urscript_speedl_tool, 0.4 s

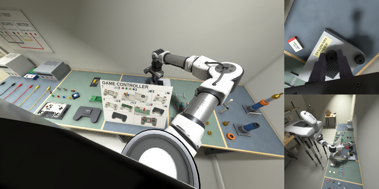R 100 551 541, 0 100 0, -64 0 77, 23. Base. Head 21 54. Camera 658, 0 80 59, 100 0 0

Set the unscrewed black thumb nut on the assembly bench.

speedl(in_tool([0.115, 0.108, 0.090, 0.00, 0.01, 0.85]), a=5)
rq_move(226)
set_base([0.000, 0.000, 0.000])
set_head([0.00, 0.00])
